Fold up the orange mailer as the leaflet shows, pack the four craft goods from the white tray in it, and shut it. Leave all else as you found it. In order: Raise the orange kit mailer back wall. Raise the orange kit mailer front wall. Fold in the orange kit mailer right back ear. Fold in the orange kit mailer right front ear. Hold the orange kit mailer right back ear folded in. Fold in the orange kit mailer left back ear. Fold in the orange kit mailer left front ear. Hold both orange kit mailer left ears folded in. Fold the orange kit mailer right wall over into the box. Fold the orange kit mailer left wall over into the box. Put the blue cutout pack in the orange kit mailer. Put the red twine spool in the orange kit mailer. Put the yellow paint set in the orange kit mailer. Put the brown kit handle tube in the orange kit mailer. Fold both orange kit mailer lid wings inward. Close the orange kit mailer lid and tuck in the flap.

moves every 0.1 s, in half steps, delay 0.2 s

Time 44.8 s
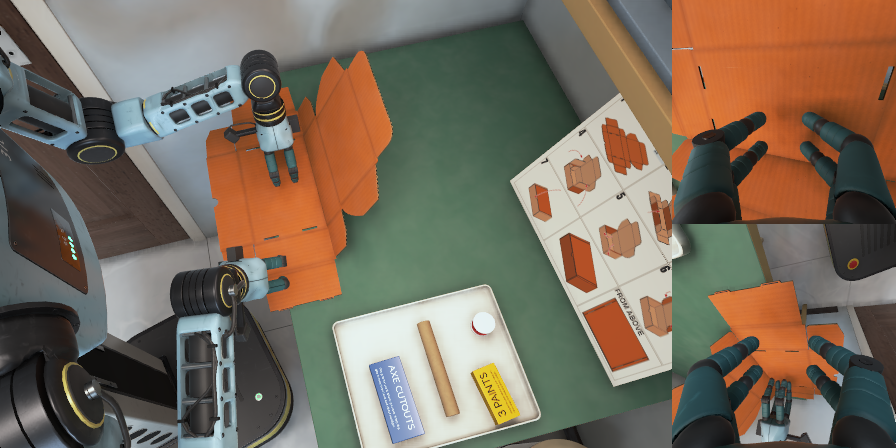C565 R456705323517588545402518501050t518467631i519533631m481534631r481467632e448665222 L463718383506596474478526594036t519526631i519474631m481474631r481526631e386673378

L524500512500494500500 B487509489
L522498513500494500500 B487509490
L521498512 B487508490
L521498512500494500500 B487508490
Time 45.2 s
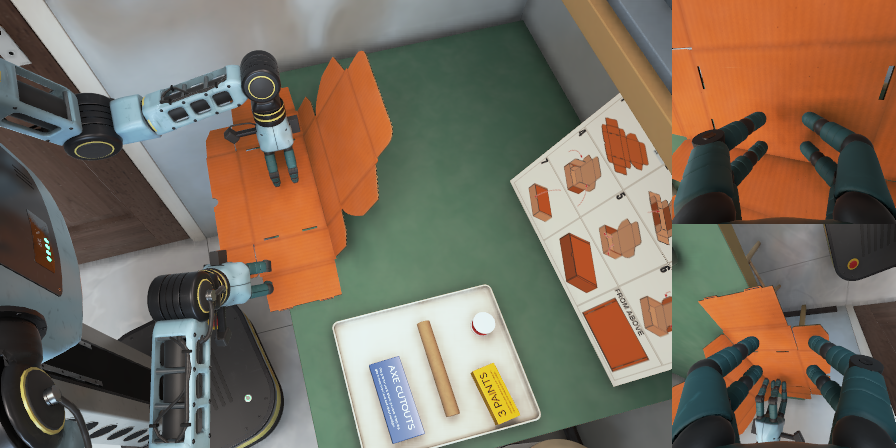C565 R450705321518588544402518504050t518467631i519533631m481534631r481467632e439665221 L463718383506597475478526594036t519526631i519474631m481474631r481526631e386671379

L521498510 B488508490
L521498510502494499500 B489508491
L518500509 B490507492
L516500510502496499500 B490506492
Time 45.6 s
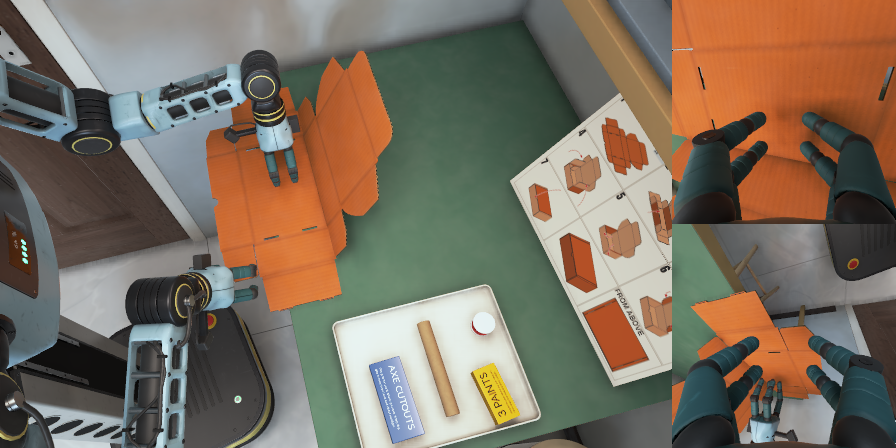C565 R445705320519588544402518507050t518467631i519533631m481534631r481467632e432665220 L463718383505597474478526594036t519526631i519474631m481474631r481526631e386670380

L513498509500496500500 B492505493
L510498506 B493504494
L509498504 B494504496
L508498503499498498500 B496503497
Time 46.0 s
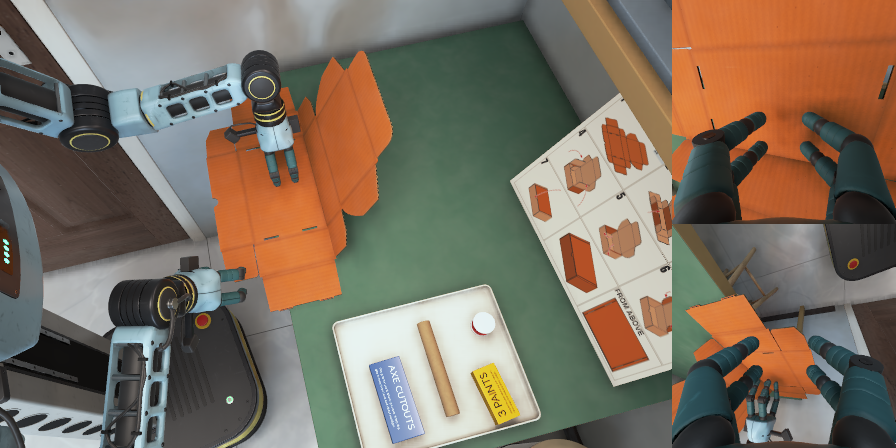C565 R440705319521588543402518509050t518467631i519533631m481534631r481467632e424665219 L463718383505597475478526594036t519526631i519474631m481474631r481526631e386669381

L504498503 B498502498
hold
hold
L500500500
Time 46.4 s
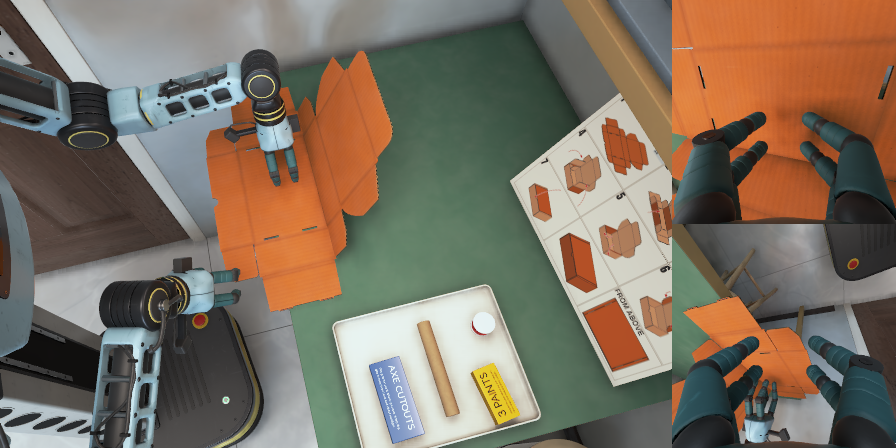C565 R438705319521588543402518510050t518467631i519533631m481534631r481467632e422665219 L463718383506596474478526594036t519526631i519474631m481474631r481526631e385668381

hold
hold
R487506540490498489500 L497506499
R478510581479496477500 L497514499
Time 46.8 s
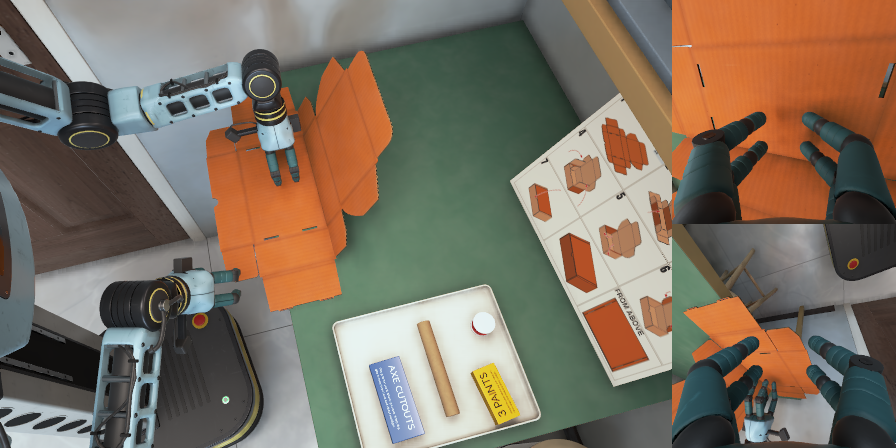C565 R438705319521588543402518510050t518467631i519533631m481534631r481467632e422665219 L464718384506596474478526594036t519526631i519474631m481474631r481526631e385668381

R468512615473494469500 L498522501
R465512627469492464500 L498524501
R465516625469492464500 L498516501
R467526617472494467500
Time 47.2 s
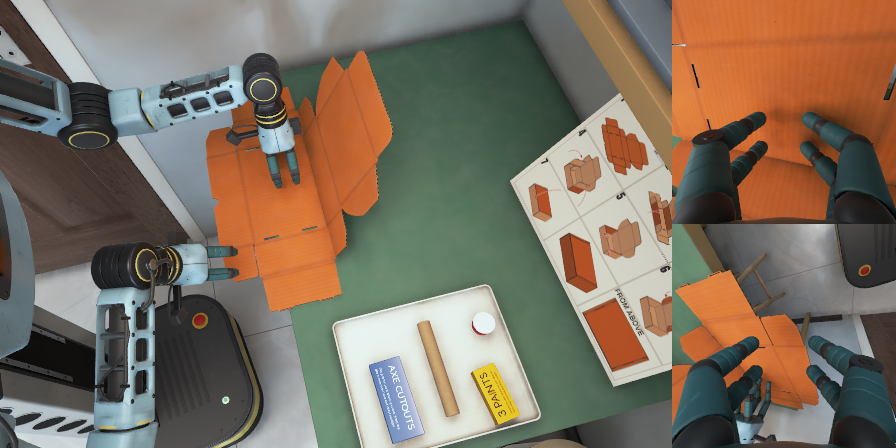C565 R435708334533589531406533504050t518467631i519533631m481534631r481467632e421674242 L464721384506596474478526594036t519525631i519474631m481474631r481525631e386668381

R478550585481496476500
R488572551488496486500
R494562519 Lt500503501r500503501
R499536503
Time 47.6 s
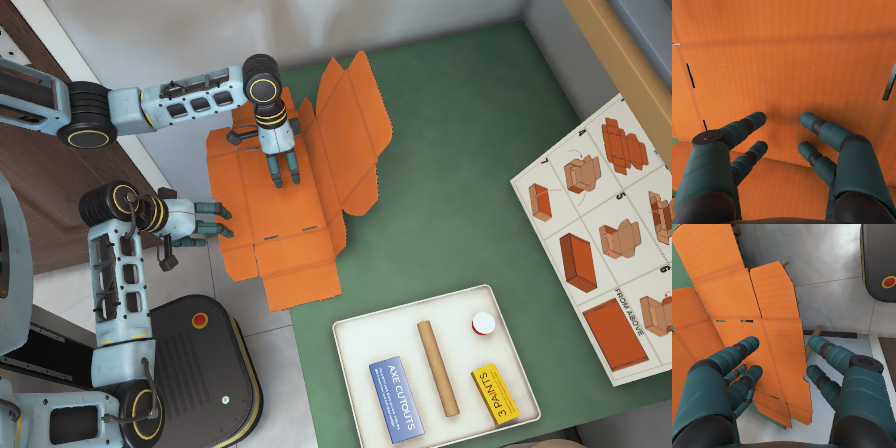C565 R431714349545587521412547496050t518467631i519533631m481534631r481467632e419675261 L464721384506597475478526594034t519524630i519474631m481474631r481524630e386668381

Lt500504501r500504501
R501506497 L498510496r500504501
Lt500504501r500504501
Lt500505502r500505501
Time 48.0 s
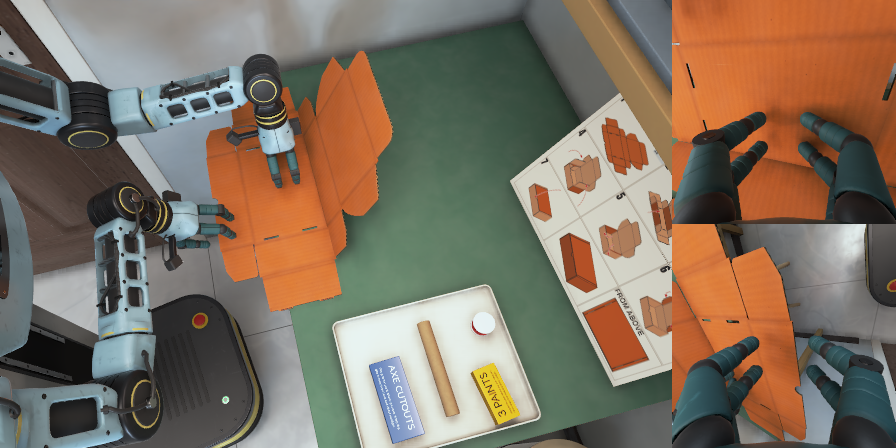C565 R431720350547586520413548494050t518467631i519533631m481534631r481467632e418675264 L464721384506597475478525594034t519524630i519474631m481474631r481524630e386668381

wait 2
Lt499505502r500505502
Lt499506502
Lr500505502
Lr500506501
hold
Lt499506501
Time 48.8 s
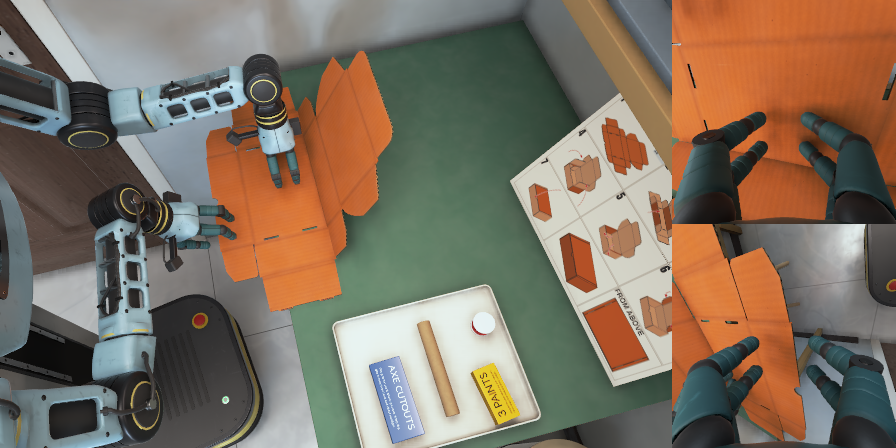C565 R431720350546586520413548494050t518467631i519533631m481534631r481467632e418675264 L464721384506597475478525594035t518525631i519474631m481474631r481526631e386668381

L499512498
Lt500507501
Lr500506501
R508508503
R518524504
R530524507
R538508510
R538480510
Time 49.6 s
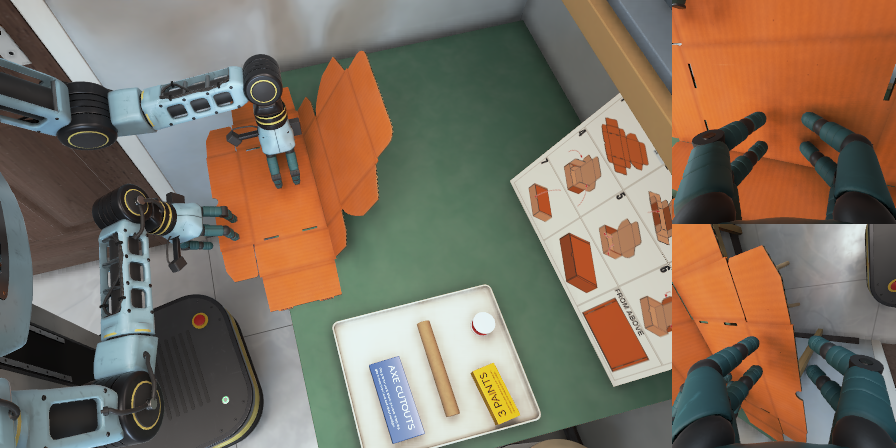C565 R433722351546586520413548494050t518467631i519533631m481534631r481467632e418675264 L464721384506597475478525594036t519526631i519474631m481474631r481526631e386668381

R531456509m500499500
R531440509501500502500
R534434510499500507500m500492500
R543436514497500513500m500490499 L495512498498500501500
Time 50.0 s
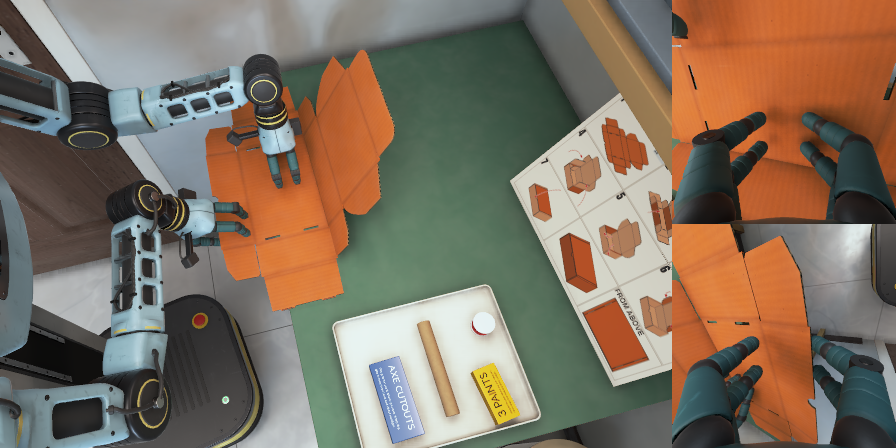C565 R439718352546587520412548494051t518467631i519534631m481540631r481467632e422674265 L464721384506597475478525594036t518526631i519474631m481474631r481527631e386668381

R554444518496498518500i500498500m500488499e522486527 Lr500504501
R564458520494498523500m500486499
R571474520494498528500i500497500m500486499 Lr500503501
R575488520493496530500m500486499
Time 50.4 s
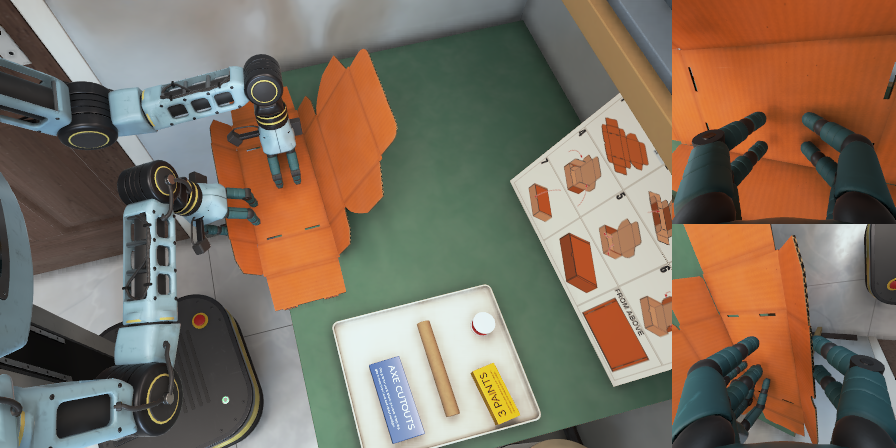C565 R446709354537591518408539492051t518467631i519534631m481539631r481467632e426672269 L464721384506597476478525594036t518526631i519474631m481474631r481527631e386668381

R577502519493496530500i500499500m500487499
R573514519494496528500
R564524517495498525500i500501500m500490499 Lr500502501
R548522511496500520500
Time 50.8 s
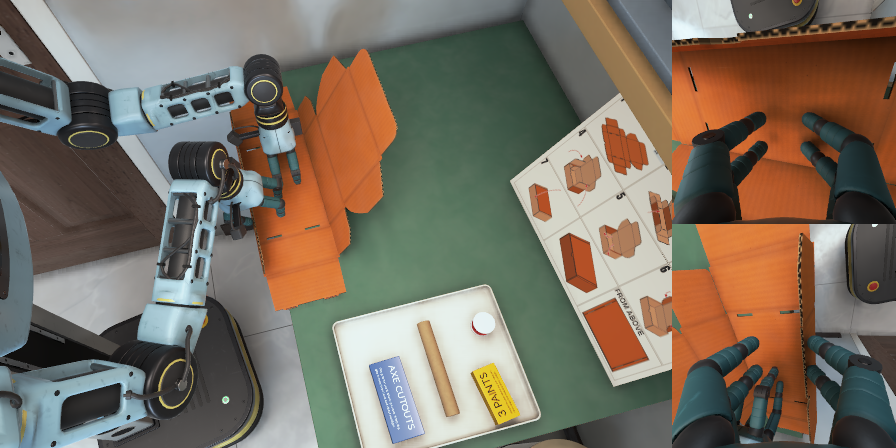C565 R458709357520597515403522488049t518467631i519532631m481532631r481467632e432667275 L464721384506597476478525594036t518526631i519474631m481474631r481527631e386668381

R530514505
R513506503500500504500 L495512498
Rm500493499
Lr500502501
